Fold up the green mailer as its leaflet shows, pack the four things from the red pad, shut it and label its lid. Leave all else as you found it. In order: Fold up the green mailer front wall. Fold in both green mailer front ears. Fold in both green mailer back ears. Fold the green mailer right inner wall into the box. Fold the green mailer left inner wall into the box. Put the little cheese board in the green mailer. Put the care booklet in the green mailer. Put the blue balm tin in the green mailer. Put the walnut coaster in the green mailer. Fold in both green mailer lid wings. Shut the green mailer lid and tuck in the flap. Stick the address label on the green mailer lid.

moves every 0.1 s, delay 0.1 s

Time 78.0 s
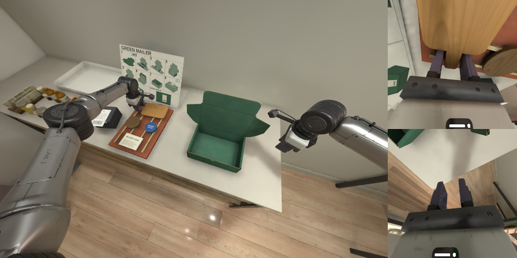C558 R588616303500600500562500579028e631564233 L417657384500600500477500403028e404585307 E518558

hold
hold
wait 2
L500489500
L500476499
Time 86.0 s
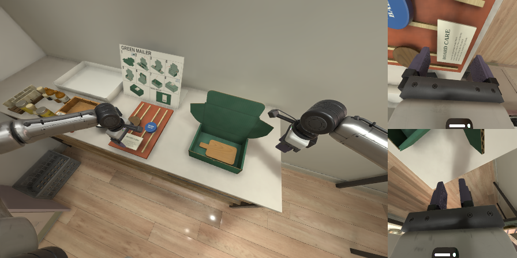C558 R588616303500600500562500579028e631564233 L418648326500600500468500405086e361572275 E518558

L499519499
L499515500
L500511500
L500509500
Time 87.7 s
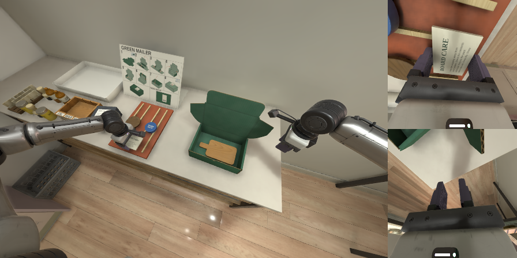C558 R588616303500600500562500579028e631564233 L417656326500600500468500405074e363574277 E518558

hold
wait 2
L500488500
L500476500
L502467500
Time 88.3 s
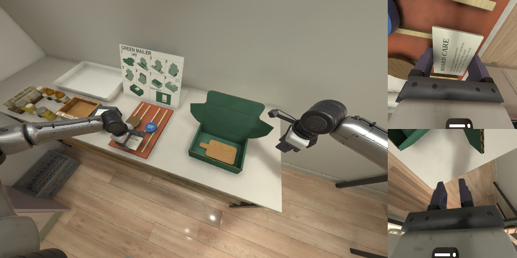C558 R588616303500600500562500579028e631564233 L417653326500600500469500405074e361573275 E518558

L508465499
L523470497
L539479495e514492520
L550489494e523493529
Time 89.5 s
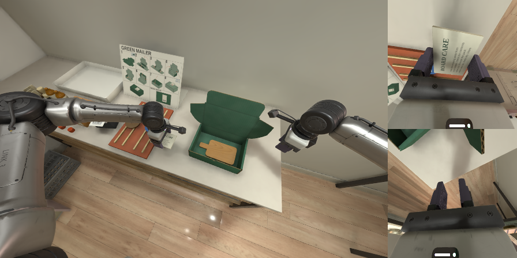C558 R588616303500600500562500579028e631564233 L471638319500600500467500406074e397570305 E518558

L555500494500501500500
L554499493
L554499493e553500513
L554500493
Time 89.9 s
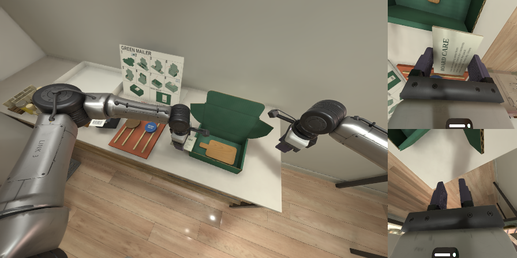C558 R588616303500600500562500579028e631564233 L495638317500600500466500406074e419571313 E518558

L555500494500501499500
R500500500 L555499493
L554499493500501500500
L554499494e554503496
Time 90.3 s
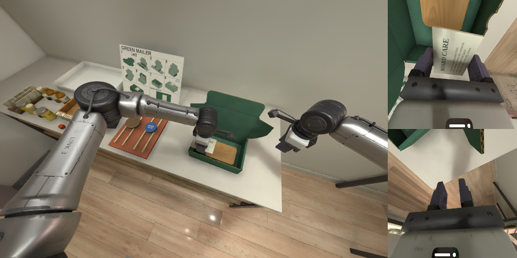C558 R588616303500600500562500579028e631564233 L519638314500600500465500406074e442573315 E518558

L553500494e554501493
L548500494
L538501495
L522500497501501499500
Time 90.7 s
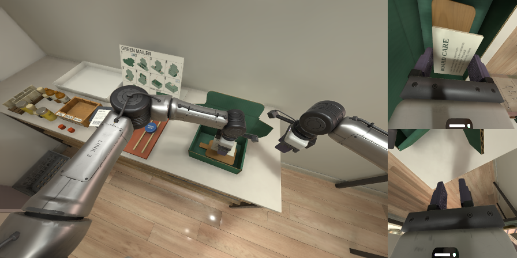C558 R588616303500600500562500579028e630564233 L541638312500600500465500406074e463574311 E518558

hold
hold
L499499501500500500500
hold
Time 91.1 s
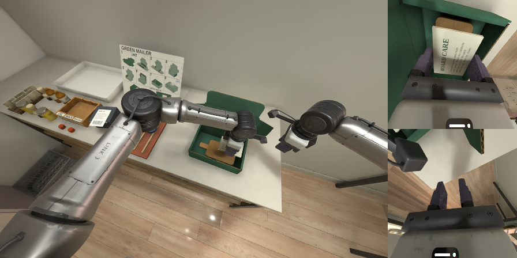C558 R588616303500600500562500579028e631564233 L544638311500600500464500407074e464575311 E518558

L500501500
L500511500
L499521500
L500529499
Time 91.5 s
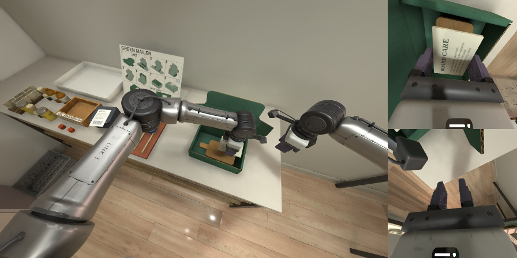C558 R588616303500600500562500579028e631564233 L544642311500600500464500407074e465577310 E518558

L500534500
L500533500e504518496
L500528500e504512497
L500519500
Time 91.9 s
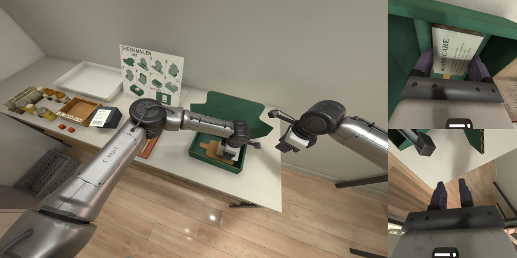C558 R588616303500600500562500579028e631565233 L544655311500600500464500407074e467585309 E518558

L499512500500500500513
L500505500
hold
L500500500
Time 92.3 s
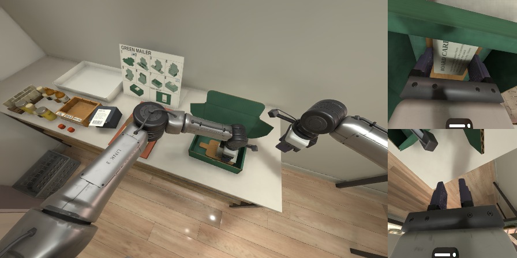C558 R588615303500600500562500579028e631564233 L544659311500600500464500407074e467586309 E518558

hold
hold
hold
hold
L500483500
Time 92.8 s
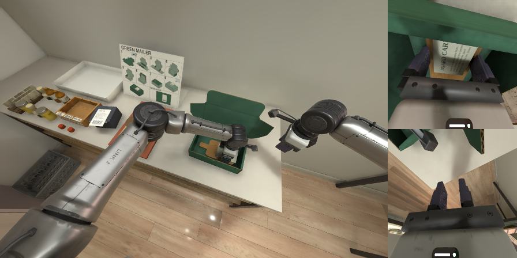C558 R588616303500600500562500579028e631564233 L544659311500600500464500407087e467586309 E518558

L499466501
L494455503
L485456506
L469470511e468477510
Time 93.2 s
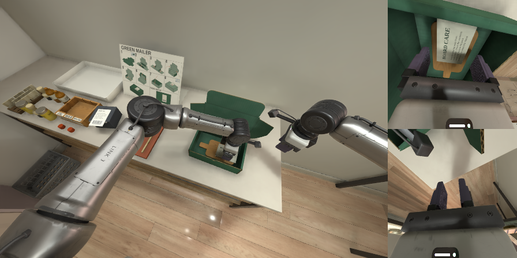C558 R588616303500600500562500579028e631564233 L541642312500600501464501407087e461577311 E518558

L455487516500499500500
L448497518
L447501518499499501500
L447502519
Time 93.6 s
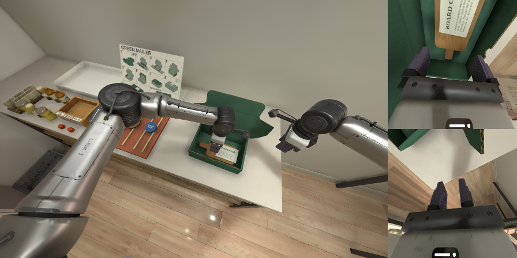C558 R588615303500600500562500579028e631564233 L523638319500600501465501406087e441573315 E518558

L447501519500499500500e451495499
L447501519500499500500e451495496
L448501519500499500500e454495494
L448502518
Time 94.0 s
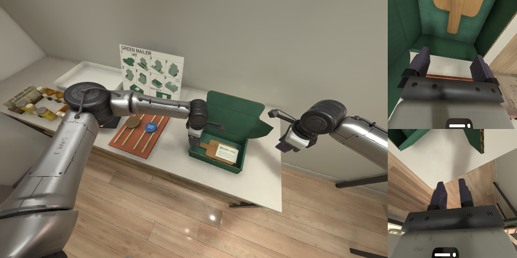C558 R588616303500600500562500579028e631565233 L500639327500600500466500406087e419572313 E518558

L448501518500499501500
L447500519
L448501519500499500500
L447501519e462497484
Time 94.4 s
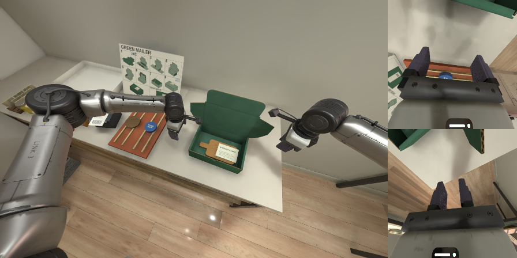C558 R588615303500600500562500579028e631564233 L477638335500600500467500405087e400571307 E518558

L447501519500499500500
L448501519
L449502518500499501500
L455501516500499501500
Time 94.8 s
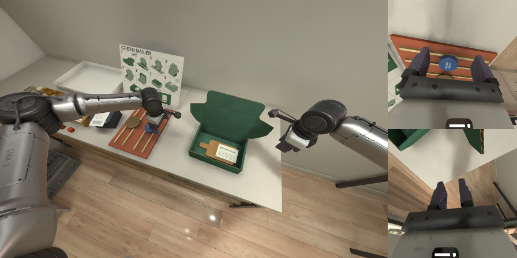C558 R588616303500600500562500579028e631564233 L454640342500600500469500405087e386571299 E518558

L463501513500499500500e482497488
L479500508e490496493
L493500503e497498498
L500500500e501502500
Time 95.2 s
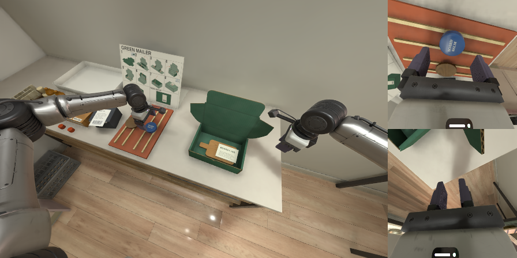C558 R588616303500600500562500579028e631564233 L441640347500600500470500405087e382570296 E518558

Le500502500
hold
L500502500
L501509500
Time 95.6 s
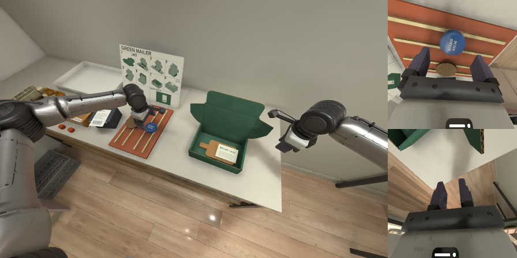C558 R588616303500600500562500579028e631564233 L441640347500600500470500405087e381571296 E518558

L502518499
L501523499
L501524499
L501522499
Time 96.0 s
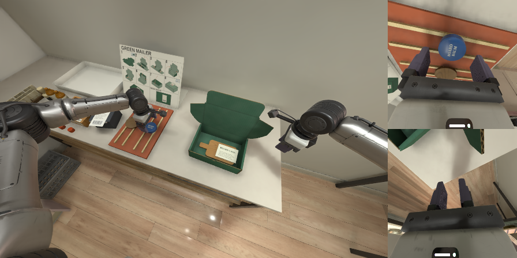C558 R588616303500600500562500579028e631564233 L441648347500600500470500405087e383575297 E518558

L501518500
L500514501
L499511500
L499506500e503500502
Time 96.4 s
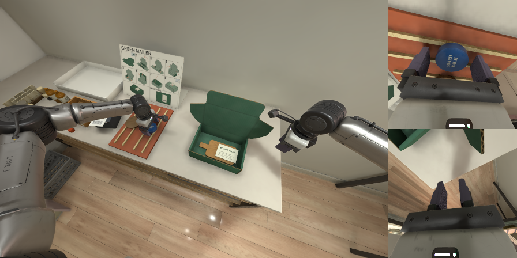C558 R588616303500600500562500579028e631564233 L442656347500600500470500405087e384578297 E518558

L500502500
hold
L500500500500500500494
L500500499
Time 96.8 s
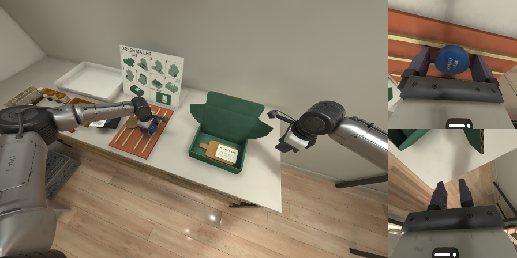C558 R588617303500600500562500579028e631565233 L442657347500600500470500405087e385578298 E518558

hold
L500500500500500500494
hold
L500500500500500500494
